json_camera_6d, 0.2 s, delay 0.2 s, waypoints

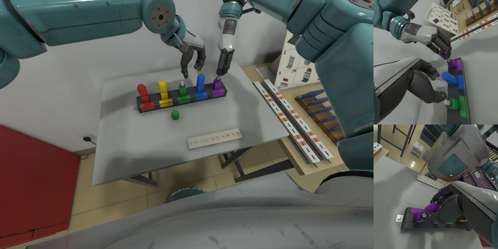R 129 -207 455, 0 50 87, -24 84 -49, 21, tips 15 27 124, 24 64 125, 5 63 125. L 19 -191 439, 1 49 87, -67 65 -36, 45, tips 15 -17 124, 24 -77 125, 6 -77 125. Base. Camera 423, 0 -50 -87
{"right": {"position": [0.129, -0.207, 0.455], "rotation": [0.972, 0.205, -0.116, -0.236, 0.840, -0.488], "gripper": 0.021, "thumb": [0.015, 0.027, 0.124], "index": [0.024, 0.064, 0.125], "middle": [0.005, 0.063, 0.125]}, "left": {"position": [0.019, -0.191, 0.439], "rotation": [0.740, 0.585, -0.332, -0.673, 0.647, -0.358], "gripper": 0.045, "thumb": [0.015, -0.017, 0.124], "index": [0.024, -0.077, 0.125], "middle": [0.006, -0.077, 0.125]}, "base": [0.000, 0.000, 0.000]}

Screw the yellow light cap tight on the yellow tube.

{"right": {"position": [0.126, -0.205, 0.464], "rotation": [0.993, 0.107, -0.057, -0.121, 0.863, -0.491], "gripper": 0.006, "thumb": [0.016, 0.050, 0.116], "index": [0.022, 0.055, 0.122], "middle": [0.005, 0.048, 0.119]}, "left": {"position": [-0.021, -0.184, 0.430], "rotation": [1.000, 0.012, -0.011, -0.015, 0.872, -0.490], "gripper": 0.046, "thumb": [0.015, -0.017, 0.124], "index": [0.023, -0.077, 0.125], "middle": [0.006, -0.077, 0.125]}, "base": [0.000, 0.000, 0.000]}
